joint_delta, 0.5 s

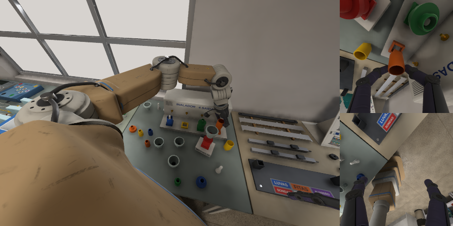R joints 137 18 -137 116 -44 33 -73, 337 -197 236, -10 3 -100, -27 -96 0, 126, tips 0 -74 146, 0 74 147. L joints 86 18 -95 63 -62 -8 18, 567 170 120, 33 -16 -93, 42 91 0, 30, tips 0 24 145, 0 -23 146. Torso joints 560. Base. Head 48 45. Camera 74 60 612, 47 52 -72, 74 -67 0

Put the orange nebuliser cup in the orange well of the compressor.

Rt500500500i500500500 L486499494490518495489486t500480492i500529487 B500500500
